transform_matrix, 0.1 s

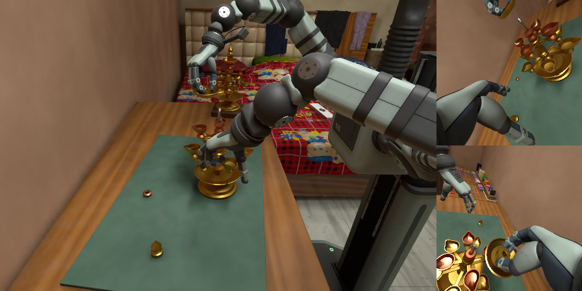R 527 -28 311, -17 23 -96, 84 54 -2, 18, tips 13 23 104, 20 54 105, 5 55 105, -8 36 47. L 482 221 214, 0 0 -100, -83 56 0, 81, tips 12 10 103, 20 -89 104, 5 -90 105, -8 -34 55. Base. Camera 508 693 547, -2 -87 -50, -100 1 2
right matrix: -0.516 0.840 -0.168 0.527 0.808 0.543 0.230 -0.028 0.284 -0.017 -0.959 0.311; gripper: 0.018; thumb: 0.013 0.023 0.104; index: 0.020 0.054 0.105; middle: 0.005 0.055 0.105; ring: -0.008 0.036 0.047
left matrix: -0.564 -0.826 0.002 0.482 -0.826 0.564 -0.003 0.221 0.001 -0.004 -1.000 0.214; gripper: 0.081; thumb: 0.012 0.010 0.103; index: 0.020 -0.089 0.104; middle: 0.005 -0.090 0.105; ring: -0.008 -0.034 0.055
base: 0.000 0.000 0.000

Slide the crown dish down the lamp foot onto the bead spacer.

right matrix: -0.524 0.833 -0.180 0.515 0.801 0.553 0.229 -0.018 0.290 -0.024 -0.957 0.308; gripper: 0.004; thumb: 0.013 0.035 0.101; index: 0.019 0.049 0.104; middle: 0.005 0.048 0.103; ring: -0.008 0.035 0.047
left matrix: -0.564 -0.826 0.002 0.482 -0.826 0.564 -0.004 0.221 0.002 -0.004 -1.000 0.213; thumb: 0.012 0.009 0.103; index: 0.019 -0.089 0.104
